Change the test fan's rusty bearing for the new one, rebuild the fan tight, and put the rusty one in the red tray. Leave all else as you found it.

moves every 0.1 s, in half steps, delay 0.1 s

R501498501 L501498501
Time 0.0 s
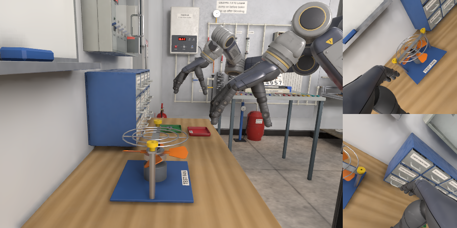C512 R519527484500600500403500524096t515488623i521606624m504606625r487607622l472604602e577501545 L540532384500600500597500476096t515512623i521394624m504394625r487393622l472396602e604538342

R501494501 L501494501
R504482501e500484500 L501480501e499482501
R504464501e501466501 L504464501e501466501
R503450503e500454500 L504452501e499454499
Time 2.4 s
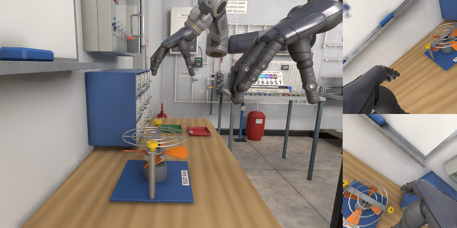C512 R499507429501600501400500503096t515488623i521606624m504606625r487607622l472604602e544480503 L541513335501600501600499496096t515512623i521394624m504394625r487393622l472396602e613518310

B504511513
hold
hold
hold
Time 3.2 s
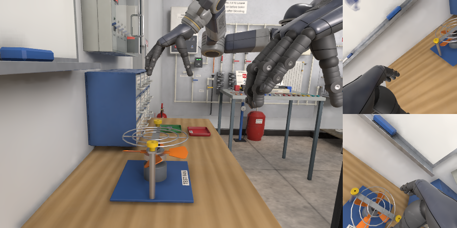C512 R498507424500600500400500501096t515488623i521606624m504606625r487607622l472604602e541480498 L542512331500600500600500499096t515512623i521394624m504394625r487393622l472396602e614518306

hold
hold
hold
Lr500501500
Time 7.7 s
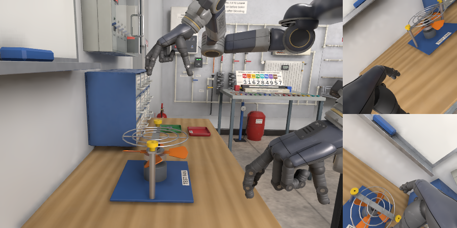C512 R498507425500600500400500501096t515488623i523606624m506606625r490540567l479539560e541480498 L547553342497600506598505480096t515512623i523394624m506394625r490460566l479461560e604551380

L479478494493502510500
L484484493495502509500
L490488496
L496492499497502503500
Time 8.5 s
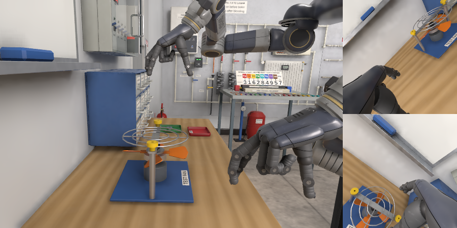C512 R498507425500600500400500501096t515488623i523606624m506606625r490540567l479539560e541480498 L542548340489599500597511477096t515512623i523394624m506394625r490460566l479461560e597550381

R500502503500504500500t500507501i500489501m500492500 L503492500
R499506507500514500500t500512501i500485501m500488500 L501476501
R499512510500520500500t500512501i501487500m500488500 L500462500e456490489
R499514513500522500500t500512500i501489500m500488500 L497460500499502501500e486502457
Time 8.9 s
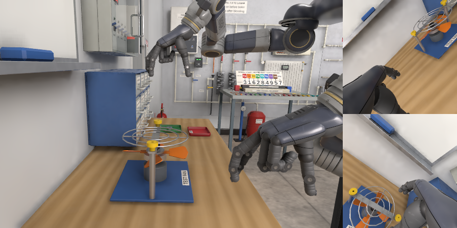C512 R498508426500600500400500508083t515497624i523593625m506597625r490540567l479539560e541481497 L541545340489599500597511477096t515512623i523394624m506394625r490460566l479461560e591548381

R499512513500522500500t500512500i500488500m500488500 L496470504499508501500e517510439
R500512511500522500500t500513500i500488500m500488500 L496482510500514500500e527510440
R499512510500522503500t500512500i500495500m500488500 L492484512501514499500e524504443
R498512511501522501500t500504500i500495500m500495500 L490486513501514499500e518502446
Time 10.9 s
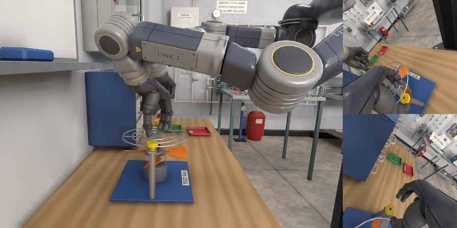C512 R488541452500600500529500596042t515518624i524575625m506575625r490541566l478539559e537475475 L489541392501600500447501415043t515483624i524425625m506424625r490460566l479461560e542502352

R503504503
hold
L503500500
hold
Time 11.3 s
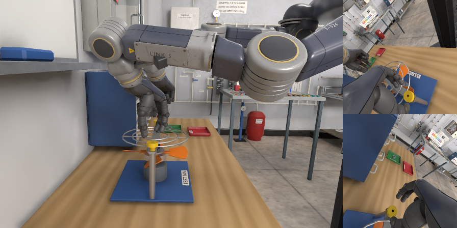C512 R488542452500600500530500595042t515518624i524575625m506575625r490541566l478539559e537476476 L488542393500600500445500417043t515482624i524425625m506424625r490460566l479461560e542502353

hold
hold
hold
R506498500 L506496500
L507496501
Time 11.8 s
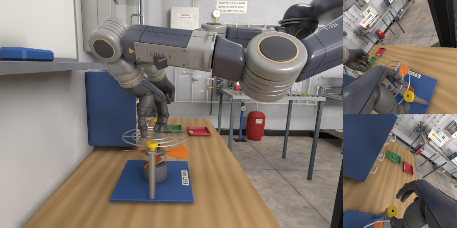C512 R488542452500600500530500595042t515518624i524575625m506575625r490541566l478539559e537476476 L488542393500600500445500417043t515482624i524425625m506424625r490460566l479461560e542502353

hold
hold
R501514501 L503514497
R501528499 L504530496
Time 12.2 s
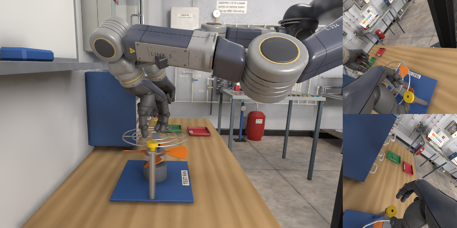C512 R488543452500600500530500595042t515518624i524575625m506575625r490541566l478539559e537476476 L489543393500600500445500417043t515482624i524425625m506424625r490460566l479461560e542502352

R501534499 L504536496
R500528500t500504500i500496500m500496500 L504530498t500496500i500504500m500504500
R501518501t500511500i500488500m500488500 L503518500t500488500i500512500m500512500
R503508500t500511500 L501508501t500494500i500506500m500506500
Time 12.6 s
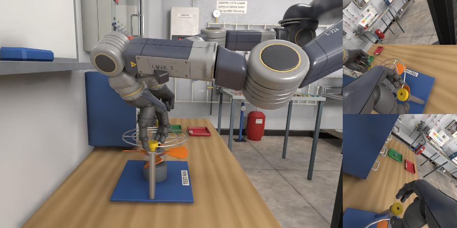C512 R488549452500600500530500595033t515522624i524571625m506570626r490541566l478539559e537480474 L489549392500600500445500417034t515478624i524429626m506429626r490460566l479461560e543505353

Rt500503500i500499500m500498499 Lt500492499i500504499m500504499r500500499l500500499
R504500501t501511497i499496498m500495497r500500498l501500498 L504500501t500498500i500504500m500503500r500499500l501500500
Rt502521493i498491497m500490495r500500497 Lt500497500i500504500m500504500r500499500l501500500
Rt503526490i498488496m500487495r500500497l501500497 Lt501493498i499503499m500503499r500500499l500500499
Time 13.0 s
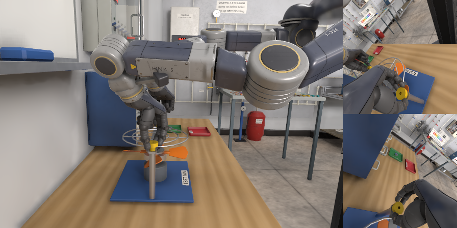C512 R488550452500600500530500595021t515529623i523564624m506565624r490540564l479539558e537480474 L489550392500600500445500417023t515473624i524435625m506434626r490459566l479461559e543505353

Rt502525491i499490497r500500497 Lt502483495i499505498m500506497r500500497l500500498
R503498503r500500497l501500498 Lt502477492i499509497m500510496l500500497
Rr500500497l500500498 Li499509497m500510496r500500497
Rt501521493i499492498m499489496r500500497l500500498 Lt502477492i498511497m499513495r500500497l501499497
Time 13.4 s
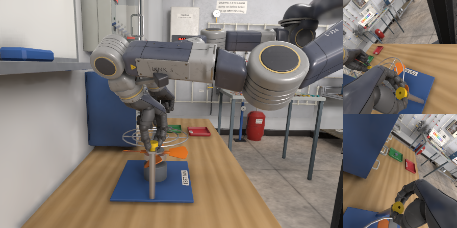C512 R488550452500600500530500595020t516530623i524563624m507565624r490540561l479539555e537480474 L489550392500600500445500417020t515470624i524437625m506435625r490460563l479461557e543505353

Rt501516495i499495499m499491497l500500498 Lt502476492
Rt501519494i499493498m499490497r500501497l500501498 Lt502475491r500500497l501499498
Rt502522492i499492497m499489496l500501498 Ll500500498
Rt502525491i499490497m500488495 Lt502476492i499510497r500499497l500500498
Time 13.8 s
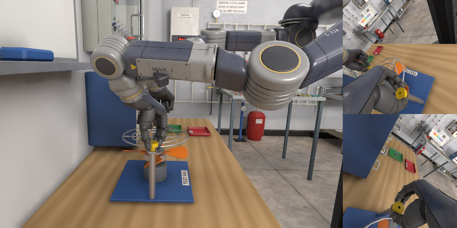C512 R488550452500600500530500595020t516529623i524563624m506565625r490541557l478540552e537480474 L489550392500600500445500417019t515470624i523437625m505435625r490460560l479460554e543505353

R503498503500478500500t501517495i499495499m500492497r500501499l500501498 L503498503500476500500t502478493i499509497m500511496l500500498
R503498503500436500500t501519494i499494498m500490496l500501499e498474542 L503498503500436500500t501479493m500510496r500499498l500499498
R503498503499404501500t500517495m500491497r500501499l500501499 L504498504500406503500t501480493i499508497
R503498503500390500500t500520493i499493498m500490496r500501499e509458578 L504498504500390503500t501481494r500499499e575582450
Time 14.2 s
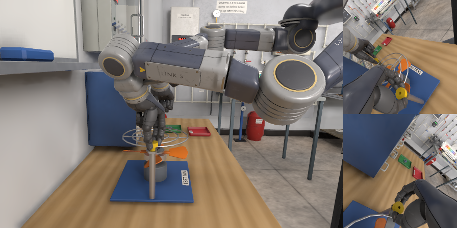C512 R488550451500600500489500599020t516529624i524563624m506564624r490542556l478541551e538476483 L489550392500600499482499402019t515470624i523437625m505435625r490459557l479459551e551516345

R503498503500384500500t500523492i498492498m500489496r499502499 L503498503501382499500i499507498l500499499
R504498501500382500500t500525491i498491497m499488495e527458591 L502498504501382499500t502479493i499508498r499499499
R504500501500382500500 L503498506500382500500m500511496r499499499
R503500503500384500500e541470591 L502498504500384500500
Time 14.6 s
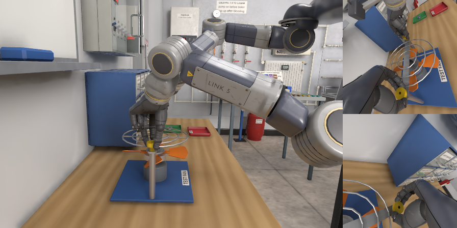C512 R488550451500600500417500556019t517530624i523563624m506564624r489543556l478542551e543467501 L489550393500600499565500424019t515470624i524437625m505435625r490458556l478458551e567531341

R504500504500388500500i499490497 L502498504501390501500
R504500504499400501500e542486570 L502498504500402500500t502481494
R504500504499414501500e535480550 L500498503500414500500
R506500503499422499500e526474530 L500498503500422500500
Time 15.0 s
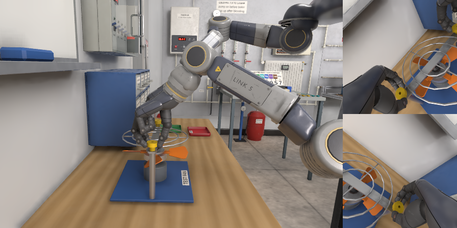C512 R489550451500600500401500485019t517531623i524564625m506565625r489543556l478542551e551462516 L489550393499600501599501487019t514470624i524437625m506435625r490457556l478458551e570536348

R504500504499434499500t498522492 L501498501499434499500t502482494i499507498m500510496
R503500503500446500500 L501498501499444499500t502483495i499506498
R503500503500450500500 L501498501499450499500
R503500503500450500500 L501498501499450499500
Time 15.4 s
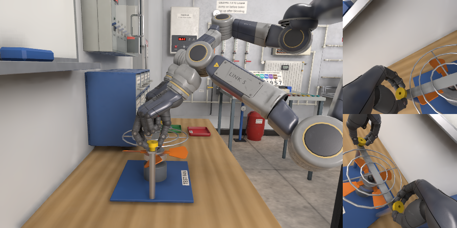C512 R489550451500600501417501444019t516531623i524564625m506566625r489543556l478542551e555463521 L488550393499600500595501531020t514470624i524437625m506435625r490457556l478458551e566535355

R501500501500448500500t498520493e517602538 L501498501500448500500t503484495m500509496
R501500501500440500500e518630528 L501498501500442500500e467480535
R503498503497434500500t498519493i498491497m500488495e513630504 L501498501500436500500
R503498503497434500500e498608479 L501498501501434499500t503482494i499507498m500511496
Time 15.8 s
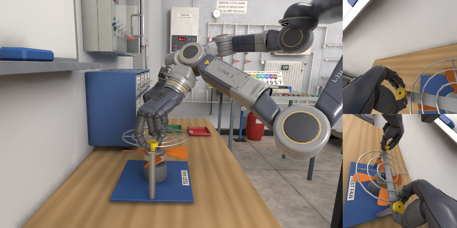C512 R489550452500600500449500414019t515531623i524563625m506566625r489543556l478542551e558486526 L488550393499600500573500569020t514470624i524437625m506434625r490457556l478458551e560532362

R501500501500446500500t499520493m500487495e489572468 L501498501501446499500t503479493i498509497m499512495
R501498501500460500500t500521493i499490497 L503498500500462500500m499513495
R501498501500470500500t500520493i499491497e485526472 L503498500500470500500
R501498501500472500500e485526472 L501496501500472500500i499510497e488490533
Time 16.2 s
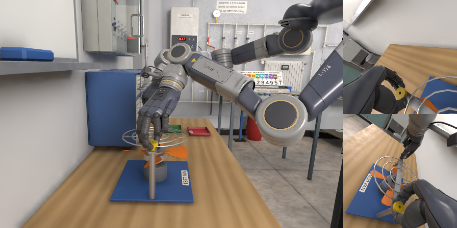C512 R489550452500600499480499402019t515531624i524563625m506566625r489543556l478542551e556497520 L488550393499600500547500588019t515470624i523437625m506435625r490457556l478458551e556528369

R501498501501472501500t499514495i499494498m500490496 L501496501500472500500e506504563
R501500501501472501500t499513496e482506472 L503496500500472500500m500512495e516508579
R503498503500472500500 L503498500500474500500i498508497e515500575
R504498501501474499500t499517495i499492498m500489496 L503498500500474500500t502480493e508492565
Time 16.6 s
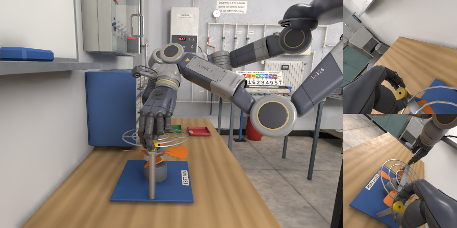C512 R489550452500600499501499400020t515530623i524564625m506566625r489543556l478542551e553499515 L488550393499600500527500596019t515470624i524437625m506435625r490457556l478458551e558529383

R501500501501468499500t500520493i499491497m500487495 L503498500500466500500t502481494m500511496e503480566
R501500501500452500500t501523491i498489496m500485494 L501498499500452500500t502480493e498462581
R501500501501442501500 L501498499500442500500t502479493i499509497m500512495e490444584
R501500501501438501500t501521492i498491497m500486494 L503498500500438500500e481430573
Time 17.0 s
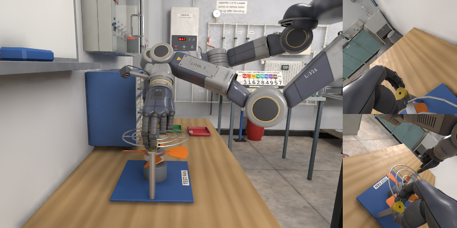C512 R489550452500600500533500406019t514531623i523563624m506566625r489543556l478542551e547496506 L488550393500600500493500600019t515470624i523437625m506435625r490457556l478458551e558522399

R503498500501454501500t500510497i499495499m500493498 L504498501500456500500t501490497i499504499m500506498e482442546
R503498500500482500500t500499500i501500500m499500500 Lt500501500i499500500m499500500
R504500501500526500500t500499500i501502500m500502500 L504498501500526500500t500502500i499499500m500499500
R504500501501570501500t500498500i500503500m500503500 L504500501500572500500t500503500i500498500m500498500
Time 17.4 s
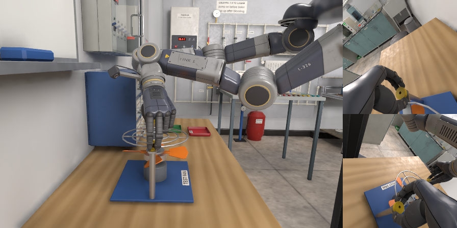C512 R489550452500600500545500410022t515529624i524564625m505567625r489543556l478542551e545494502 L488550393500600500481500598023t515472624i523435625m506433625r490457556l478458551e558517405

R504500501501596501500t500497500i500504500m500503500 L504500501500598500500t500504500i500497500m500496500
R501498499500604500500e563524587 L503498503499604501500i500497500
R501498496499604501500 L501498501499602501500
R501496496499596501500 L501500499500594500500i500500499
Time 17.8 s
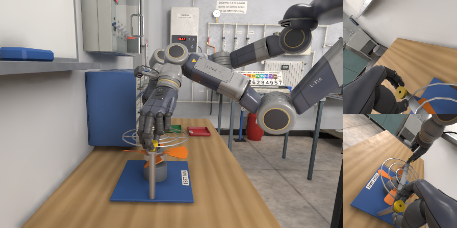C512 R489550453500600501473501404029t514526624i524568625m505571625r489543556l478542551e557500520 L488550394500600500553500585030t515475624i523431625m506429625r490457556l478458551e571534398

R501496496499586501500 L503500497500584500500t500501500i500501500
R501498496499580501500m500500499 L503498497499578501500t500502500i500499500r500503503l500501501
R500498497497578500500i499499500m500499500 L504498498500578500500r500502506l501502505
R500498497499578499500 L504500498500576500500r500501505l501503505
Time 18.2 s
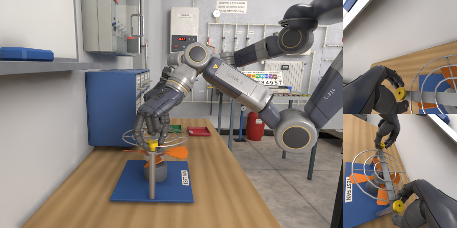C512 R489550452500600500422500437029t514526624i524568625m505571625r489543556l478542551e562498526 L489550394500600500592500539032t515477624i523430625m506429625r490460559l478459552e577541390

R503500497500578500500t500499500r500499502l500499501 L503500497500576500500r500500503l501501506
R500500497500586500500 L503500497500584500500i500499500r500500502
R499498499500594500500l500500501 L503498497500594500500r500500502
R499498499501604501500i500499500e451512432 L503500497500602500500r500500502l500500502
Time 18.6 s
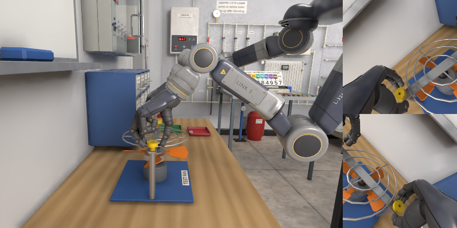C512 R489550452500600500400500495029t514525624i524568625m505570625r490542557l478541552e558500520 L489550393500600500597500477033t515477624i523429625m506429625r490460563l479460558e577542384

R499498499501612501500t500499500i500501500r500500502l501499502 L503500497501612501500r500500502e450474477
R499498499500618500500m501501500l501498503 L503500497501618501500r500500502
R500498500500620500500i500502500e449508388 L503498497500620500500r500500502
R500500500501620499500t501499500r501497504l501498503 L503498497500620500500
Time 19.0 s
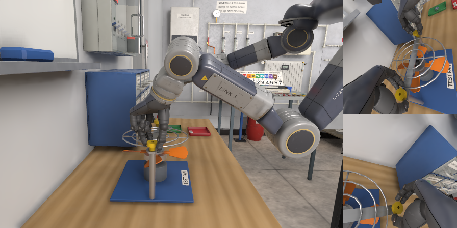C512 R488550452499600499431500573031t514524624i524569625m506571625r490542559l478539554e547503500 L489550393500600499546500411033t515477624i523429625m506429625r490460565l478461559e564535378

R500498500501620499500 L503498500500618500500
R506502500500616497500t501503501i500497501m500495500r500499506l501500505e470470398 L503498500500616500500t500496500i500504500m500505500
R507502501501610499500e469428416 L501496499500612500500
R502494504501586501500i500496500m500495500e477432434 L503496497500586500500m500505500
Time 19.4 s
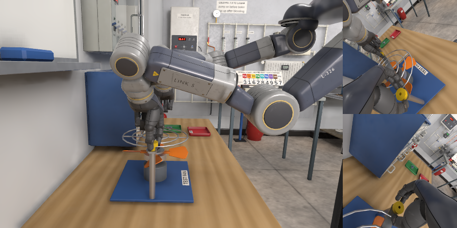C512 R488550452501600500511500599028t515525624i524568626m506567625r490540565l479538559e540496479 L489550393500600500462500408027t515475624i523432625m506433625r490460566l478461559e548517372

R500492503499542501500i500498500m500499500 Lt500497500i500503500m500504500
R503498503499488501500t501511497i499494498m500495498r500500499l500501499 L504500501500486500500t500497500i500503500
R503498500500434500500t502521493i499489497m499490496r500500497l500500497e503494552 L504500504500436500500t500497500i500503500m500500499
R503498500500402500500t502528490i498487496m499487495l501500497 L504500504500402500500t501492498m500505498r500500499
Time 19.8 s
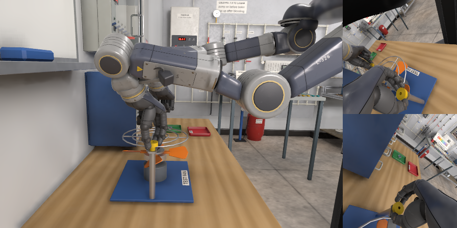C512 R488550452500600500507500600020t517529624i523563625m506565625r490541565l479539558e539492481 L489550393500600500465500406024t515473624i523435625m506434626r490460566l478461559e548518371

R504498501500388500500r500500497l501500497 L504500501500388500500t502482494i499506498m500510496r500500497l500500497
R504498501500384500500i498489496r500500497l501501497e521482600 L503500503500382500500t504473490i499511496m500515494l501500497e575576535
R504498501500382500500m500488495 L504498504500380500500r500500497
R504498501500380500500t499524491r500500497l500500498e541478608 L504498504500382500500t504474491i498511497m499515494r500500497l501499498
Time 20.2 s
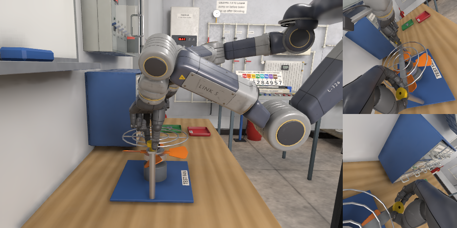C512 R488550451500600500429500571019t518530624i523563625m506564625r490540561l479540555e543489502 L489550393500600500549500413020t515471623i524437624m507435625r490460563l479461557e564535378

R506498503500380500500t498523492i499490497m500489496l500500498 L504498504500382500500m499516494l501499498
R506498503500386500500t498521492r500501497l500500498e554484592 L502498504500386500500t504475491i498510497r500500497l500500498
R506498503500398500500t498520493m500489496r500501497l500501498e549480574 L502498504500398500500t504477492m499515494l500500498
R504500504499410499500t497519494i499490497m500489496e537470551 L502498504500410500500t503479493i499509497m499514495r500499497l500500498
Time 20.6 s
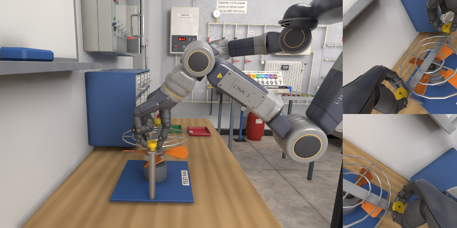C512 R489550451500600501400500494019t517531624i523564625m506565625r490541558l479540552e554484521 L489550393500600501598500478020t515470624i523436625m506435626r490460560l479460554e577542384

R504500504499418499500t497517495m500489496r500501498l500501499 L502498504500418500500t502481494i499508497m500513495l500499498
R504500504497428500500t497516495i499491497m500489496l500501499e522486526 L502498504497428500500t502482494r500499498l500499498
R503498503497434500500t498515495r499501499 L502498504499434499500t502483495i499507498m500512496r500499498
R502498504500436500500t499514496i498492498m500489496r499501499 L502498504499436499500l500499499
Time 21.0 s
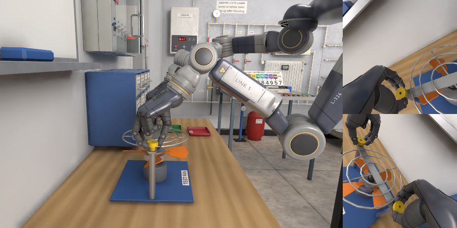C512 R489550451500600500418500442019t515531624i524563625m506566625r490542556l478541551e558481527 L488550393499600501594500533020t515471624i524436625m506435626r490459557l478459552e578542389

R502500504500434500500 L502500504499436499500r500499499
R502498504500432500500t499514495 L502500504499432499500t502484495m500511495r500498499
R500498503499432499500e489570471 L502500504499430499500
R500498503499424499500t499513496e479572453 L500500503500424497500
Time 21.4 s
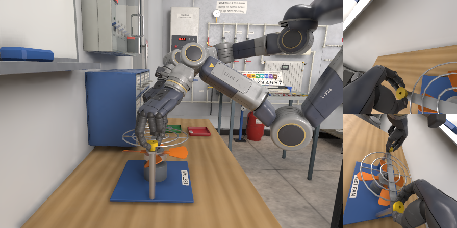C512 R489549452500600501456500410020t515530624i523564625m506566625r490543556l478541551e558492525 L488550393499600500566500575020t515471624i524436625m506435625r490457556l478458551e573537396

R502500504500410500500m500490496 L500500503501410499500t502482495m500512496
R502500504501398499500t499514495 L501500501501400499500t502481493i498508497m500513495
R502500504501396499500 L501500501500396497500t503480493i498509497
R500500503501402499500t500515495m499489495 L501498501500402497500
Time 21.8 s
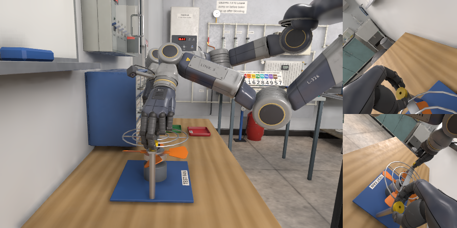C512 R489550452499600500527500404020t514530624i523563625m507566625r490543556l478541551e548496508 L488550393499600501500499600020t515471624i523437624m507435625r490457556l478458551e562523403

R501498501500436497500t501517495i499491497m499488495 L503498503499438499500t503477492m499514494
Rt501520493i499489496m499486494 L503498503499476499500t503476492i498510497m499515494
R503498503500496500500t501522492 Lt503476491
Rt501523492
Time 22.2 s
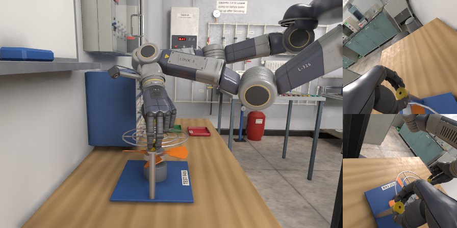C512 R489550452500600499553499415019t514530624i524562625m506565625r490543556l478541551e543493498 L488550393500600499472500596020t516470624i523436625m506435625r490457556l478458551e556515404

Rt502523492 Lt502478492
Rt501518494i499492497m500489496 Lt501483495i499509498m500512496
R503498500501504501500t500507498i499497499m500496499 L501498501501504501500t500493498i500503499m500505498
R503498500500510500500t500499500i500501500m500501500 L501498501501510501500t500501500i500499500m500499500
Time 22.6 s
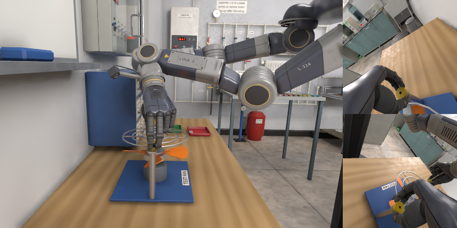C512 R489550452500600500552500415019t514530624i524563625m506566625r490543556l478541551e543493499 L488550393500600500473500596020t517470624i523436625m506435626r490457556l478458551e556515404

R503500500500544500500t500498500i500502500m500502500 L501500501500542500500t500502500i500498500m500498500
R503500500501582499500t500497500i500503500m500503500e548526586 L501500501500580500500t500503500i500497500m500497500
R503498500500600500500t500496500i500504500m500503500 L504498501500600500500t500504500i500496500m500497500
R501498499499604501500t500497500e560516585 L504498501500604500500m500497500
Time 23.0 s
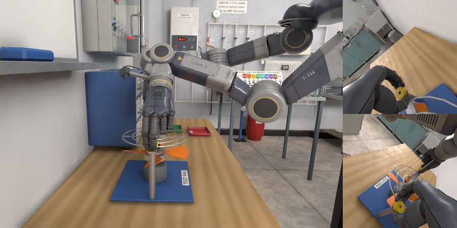C512 R489550453500600501505501400027t514526624i524567625m506571626r490543556l478541551e552498514 L488550393500600501523499597027t517474624i524431625m506431626r490457556l478458551e566528402

R501498496499600501500m500500499 L503498500499600501500
R501498496499588501500 L501498499499588501500i500501500m500499499
R501498496499580501500 L501500496500580500500t499501500i500501500r500501501l500501501
R503498497499578499500m500499500 L503500497500576500500t499502500i500499500r500501502l500500503
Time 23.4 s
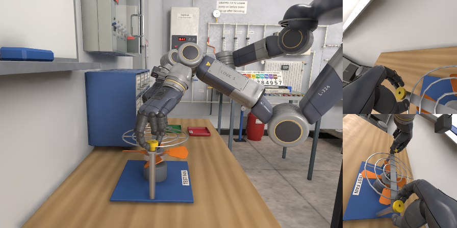C512 R489550452499600500441500419030t514525624i524569625m506571625r490543556l478541551e561497525 L488550393500600500579500561031t517475624i523431625m506429625r490457556l478458551e575539393

R503498497499576499500 L504498498500574500500t498502500r500502506l500501504
R501498499500576500500 L504498498500574500500r500501504l501503504
R500498497500576500500 L503500497500576500500r500502506l501502504e506508479
R500500497500584500500 L503500497500582500500r500501505l501501504
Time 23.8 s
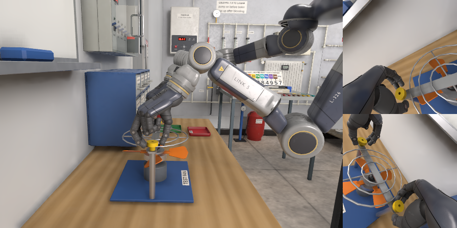C512 R489550452500600500407500463029t514525624i524569625m506570625r490543556l478541551e560494526 L489550393500600500600500509033t515477624i523430625m506429625r490459562l478461556e578542387

R499500499500592500500i500499500 L503498497500590500500
R499498499500602500500 L503500497500600500500
R499498499501610501500e444514411 L501500499501610501500l500500501
R499498499501616501500t501499500i500502500r500500503l500499504 L503500497501616501500
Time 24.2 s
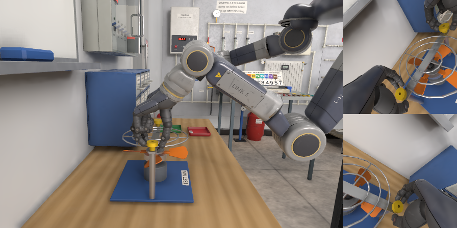C512 R489550452500600499407500536029t514525624i524568625m506570625r490543556l478541551e551498512 L489550393500600500580500440033t515477624i523429625m506429625r490460565l479461559e571540381

R499498499500620500500m500501500r500499504l500499503e450510390 L503498497500618500500
R500500500501620499500t501498500r500498507l501498506 L504498498500620500500m500501500
R501498501501620499500i500501501r500499504l501500503 L503498500500620500500
R504502501500616497500t500504501i500497501m500496501r500499506l501499505e476484397 L501498499500616500500t500497500i500504500m500504500
